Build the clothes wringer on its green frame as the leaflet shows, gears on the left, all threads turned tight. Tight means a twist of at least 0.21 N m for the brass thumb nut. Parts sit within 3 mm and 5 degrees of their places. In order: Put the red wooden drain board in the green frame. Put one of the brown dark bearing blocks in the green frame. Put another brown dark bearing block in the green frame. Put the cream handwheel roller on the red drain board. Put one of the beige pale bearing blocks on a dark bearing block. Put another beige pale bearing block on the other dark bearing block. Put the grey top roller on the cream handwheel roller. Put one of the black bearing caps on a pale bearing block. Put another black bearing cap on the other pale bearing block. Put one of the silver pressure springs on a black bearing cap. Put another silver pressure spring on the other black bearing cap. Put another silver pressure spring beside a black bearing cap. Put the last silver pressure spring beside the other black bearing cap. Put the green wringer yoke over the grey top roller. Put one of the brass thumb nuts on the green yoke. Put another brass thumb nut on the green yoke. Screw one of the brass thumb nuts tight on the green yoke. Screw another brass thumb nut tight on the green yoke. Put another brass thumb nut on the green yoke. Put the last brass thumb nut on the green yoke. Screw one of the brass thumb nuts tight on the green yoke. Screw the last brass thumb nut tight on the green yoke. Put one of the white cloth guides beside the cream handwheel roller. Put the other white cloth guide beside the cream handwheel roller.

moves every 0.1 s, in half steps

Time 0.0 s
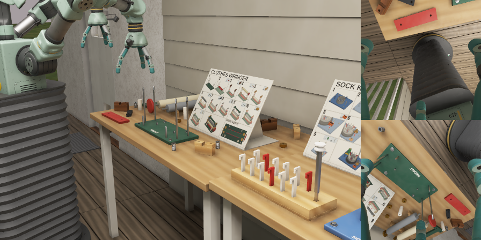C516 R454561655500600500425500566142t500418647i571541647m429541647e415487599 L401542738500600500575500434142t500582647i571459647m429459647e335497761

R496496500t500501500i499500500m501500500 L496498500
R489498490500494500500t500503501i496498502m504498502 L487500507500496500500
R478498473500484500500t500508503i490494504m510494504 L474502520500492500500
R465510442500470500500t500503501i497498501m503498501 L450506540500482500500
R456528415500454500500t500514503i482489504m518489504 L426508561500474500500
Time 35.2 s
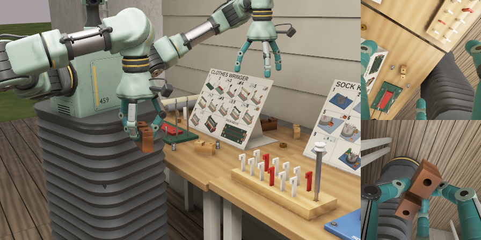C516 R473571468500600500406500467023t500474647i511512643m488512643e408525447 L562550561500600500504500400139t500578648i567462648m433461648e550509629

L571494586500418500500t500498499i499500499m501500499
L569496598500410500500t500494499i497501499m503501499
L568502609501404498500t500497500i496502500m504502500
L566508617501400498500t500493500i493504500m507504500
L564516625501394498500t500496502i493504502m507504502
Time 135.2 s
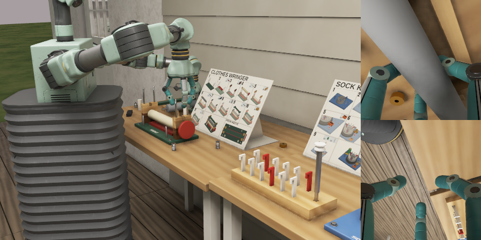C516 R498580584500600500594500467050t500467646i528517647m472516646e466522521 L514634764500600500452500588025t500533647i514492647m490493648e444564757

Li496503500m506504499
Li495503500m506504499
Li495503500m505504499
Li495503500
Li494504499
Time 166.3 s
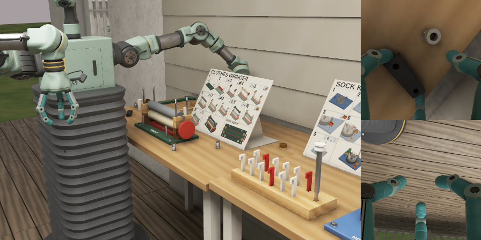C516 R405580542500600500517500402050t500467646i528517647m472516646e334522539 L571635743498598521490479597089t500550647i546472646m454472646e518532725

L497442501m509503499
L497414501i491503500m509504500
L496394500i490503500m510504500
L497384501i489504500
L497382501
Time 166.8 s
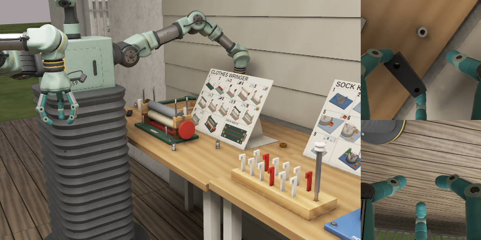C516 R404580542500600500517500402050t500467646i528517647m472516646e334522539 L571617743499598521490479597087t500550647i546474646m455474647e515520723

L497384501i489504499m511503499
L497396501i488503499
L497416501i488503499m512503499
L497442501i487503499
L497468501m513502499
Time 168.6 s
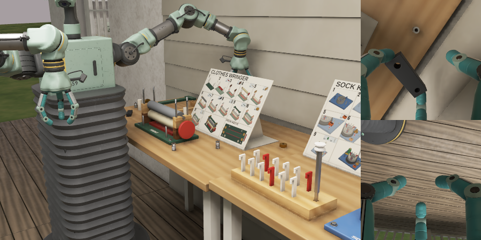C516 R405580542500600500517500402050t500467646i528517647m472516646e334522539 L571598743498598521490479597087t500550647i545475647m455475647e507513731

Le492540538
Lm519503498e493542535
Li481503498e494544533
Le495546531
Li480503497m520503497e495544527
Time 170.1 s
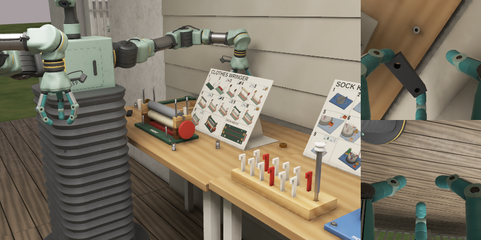C516 R405581542500600500517500402050t500467646i528517647m472516646e334522539 L571598743498598521490479597086t500550647i545475647m455475647e503539747

Li477503496e507542499
Lm523504496e508540497
Li476503496m524504496e509538496
Re503502499 Le507534495
hold
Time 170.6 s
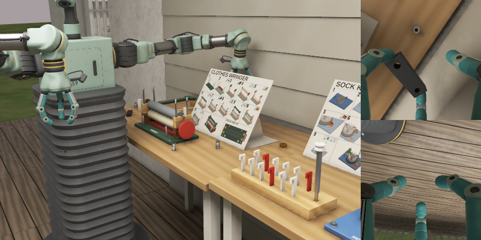C516 R405581542500600500517500402050t500467646i528517647m472516646e334523539 L571598743498598521490479597086t500550647i545475646m455475646e504547747

hold
Li475503496m525504496
hold
hold
L497478489500502500500m526504496
L495458475500506500500i474503496e506474492
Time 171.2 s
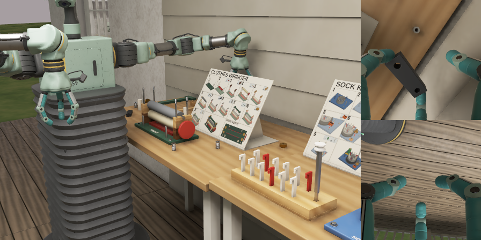C516 R405580542500600500517500402050t500467646i528517647m472516646e334523539 L571597742498598521490479597086t500550647i545475646m455475647e504548747

L491426455499510502500e509452487
L489402438501514503500e513434480
L480384420500518504500i473503495m527504495e519430472
L474374406500522504500e516430468
L463378396499524506500e513424466
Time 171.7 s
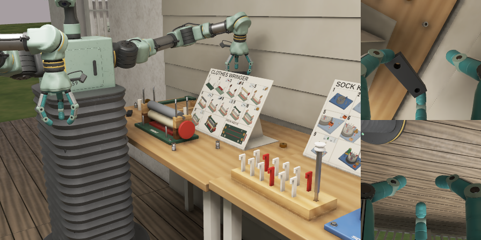C516 R405581542500600500517500402050t500467646i528517647m472516646e334523539 L568576727498598521502479598086t500550647i545475646m455475646e506536744

L454388391499524506500m528505495e504410466
L436410384499526506500i472504495e497412471
L420432376499528506500e491416473
L404462368497530505500e492434476
L398488365496530507500m529505495e500452473
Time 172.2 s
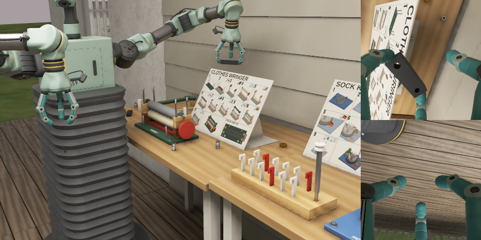C516 R405581542500600500517500402050t500467646i528517647m472516646e334522539 L554561702499598522522479595086t500550647i545475646m455475646e505519738

L400512361496532507500i471504495e520484465
L408528359497534510500
L421538361497536510500m530505494
L435542368497538510500e555520427
L450538391496534507500e543504430
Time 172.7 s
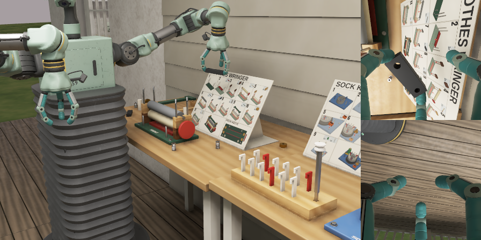C516 R405581542500600500517500402050t500467646i528517647m472516646e334522539 L537567673498597522547481586086t500550647i545475646m455475646e512518727

L464532417496528507500i470504494
L477518448495518504500m531505494
hold
Li469504494
hold
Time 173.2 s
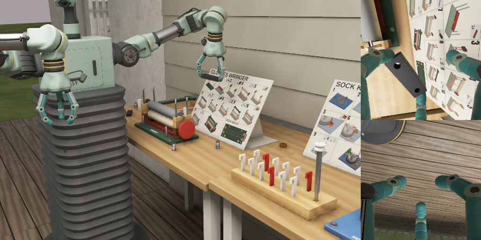C516 R405580542500600500517500402050t500467646i528517647m472516646e334522539 L534571664498598521556484581086t500550647i545475646m455475646e516518720

Lm532505494
hold
Li468504494m532505493 B500500501
B498498507
B495495518
Lm533505493 B492491531
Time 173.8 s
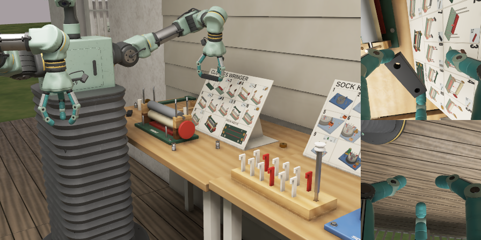C516 R406581542499600500519500402050t500467646i528517647m472516646e336522538 L533571667497598521555484582086t500550647i545475646m455475646e514518723

B489488543
Li467505493 B486484554
B484482563
Lm534505493 B482479571
B481477578
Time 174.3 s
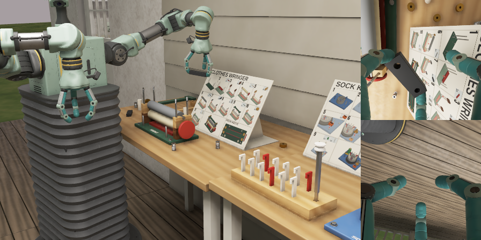C516 R418580550500600500537500407050t500467646i528517647m472516646e350522532 L519571696494598520538484591086t500550647i545475646m455475646e490518747

Li466505493m534506493 B480475583
L496496500 B480475585
B479475586
Lm535506492 B479475585
Li465505493 B480476582
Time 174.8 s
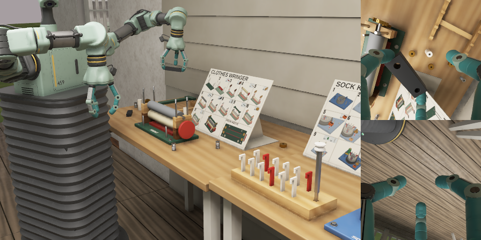C516 R434580564500600500563500422050t500467646i528517647m472516646e373522528 L488571734488598517510484598086t500550647i545475646m455475646e445518774

B481478576
Lm536506492 B483480570
Li465505492 B485482562
B487485553
Li464506492 B489488541
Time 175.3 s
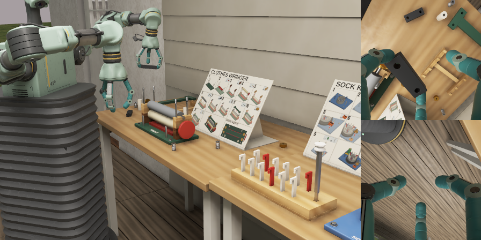C516 R442580579500600500579500439050t500467646i528517647m472516646e392522530 L456571756485598514487484598086t500550647i545475646m455475646e406518786

B492492529
Lm537506492 B496495517
B499499509
Lm537506491 B500501510
Li463506492 B501504520
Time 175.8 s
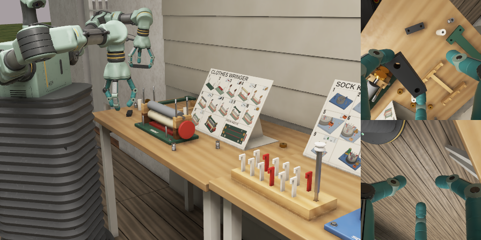C516 R445581584500600500583500444050t500467646i528517647m472516646e398522532 L447571762484598513481484597086t500550647i545475646m455475646e394518788

B501506533
Lm538506491 B502508546
Li463506491 B501510557
Li462506491 B502511566
B502513573
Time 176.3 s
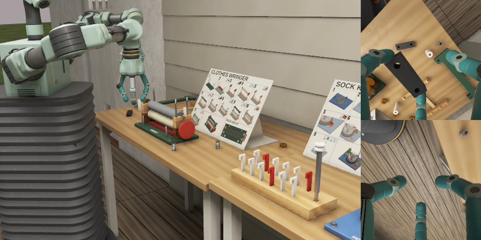C516 R457580605500600500591500458050t500467646i528517647m472516646e419522546 L429571781482598510465484592086t500550647i545475646m455475646e373518798

B502514579
B502515583
Lm539506491 B502514585
Li461506491 B502514586
Lm539506490 B501514584
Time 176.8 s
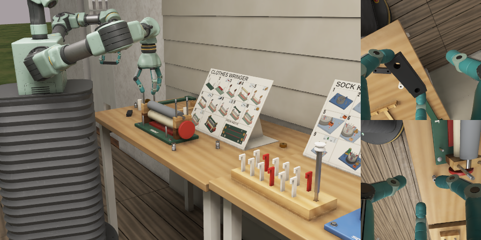C516 R468580641500600500598500483050t500467646i528517647m472516646e449522577 L397571804480598505443484581086t500550647i545475646m455475646e334518807

B502514579
Li461507490 B502513573
Lm540506490 B502512565
Li460507490 B501510556
B501508545
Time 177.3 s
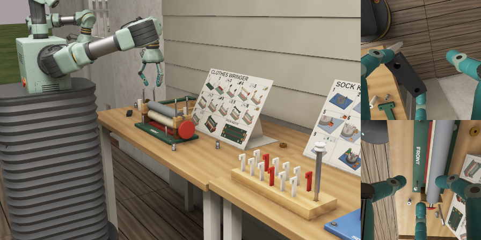C516 R469580681500600499599500510050t500467646i528517647m472516646e466522611 L356571819479598499423484562086t500550647i545475646m455475646e299518806

B501505534
B501503521
B500501509
Li459507490
Lm541507490
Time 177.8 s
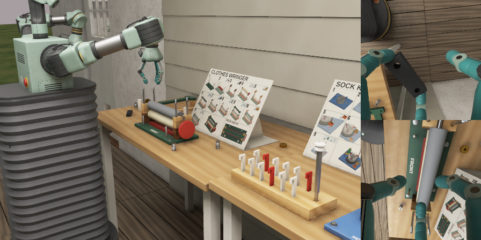C516 R468581691500600500599500517050t500467646i528517647m472516646e470522620 L346571821479598498419484557086t500550647i545475646m455475646e290518803

Lm541507489
Li459507489
hold
hold
Li458507489m542507489
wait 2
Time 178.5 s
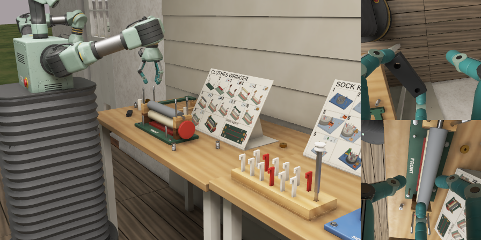C516 R468580691500600500599500517050t500467646i528517647m472516646e470522620 L346571821479598498419484557086t500550647i545475646m455475646e290518803

R496498498500502500500t500499500i501500500m498501500
R484494510500516500500
R465490525500536500500t500496500i504502500m496502500 Lm543507488
R441486546500564500500 Li457507488
R423484562500588500500t500496500i504502500m497502500
